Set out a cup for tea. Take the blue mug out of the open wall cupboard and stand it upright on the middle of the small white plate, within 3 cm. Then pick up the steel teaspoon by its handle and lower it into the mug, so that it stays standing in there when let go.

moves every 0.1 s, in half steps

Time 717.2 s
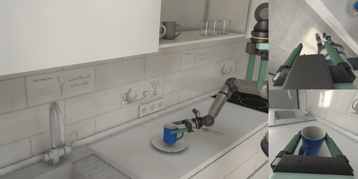C518 R557676615403518484484499599078e656621662 L608570485500600501501499600080e668544462

R500502500
R502508499
R501510497
R501508497e490502493
R501508497
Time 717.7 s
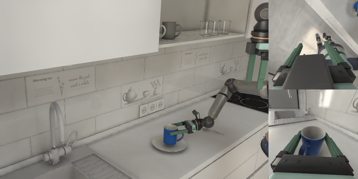C518 R557678615403517484484500599078e655622661 L608570485500600501501499600080e668544462

R500508500
R500510500
R500510500498500501500
R502510499
R502510499
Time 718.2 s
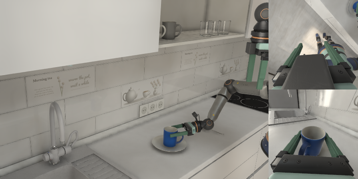C518 R557681615403517484484500599078e654623660 L608570485500600501501499600080e668544462

R500508500
R500508500
R500512500
R500500500
hold
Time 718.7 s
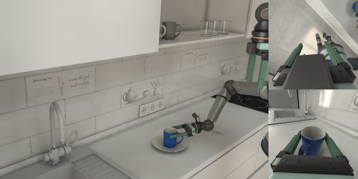C518 R557682615403516484484500599078e654624660 L609570485500600501501499600080e668544462

hold
hold
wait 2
R502500499499500498510
hold
R505496502
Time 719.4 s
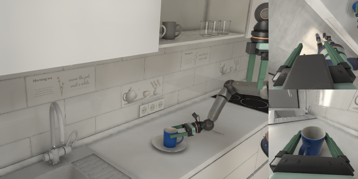C518 R557682614403517484484501599080e654624660 L608570485500600501501499600080e668544462

R512488503
R527478507499502498500
R545470513499504494500
R562476525497508484500
R576490542493514470500
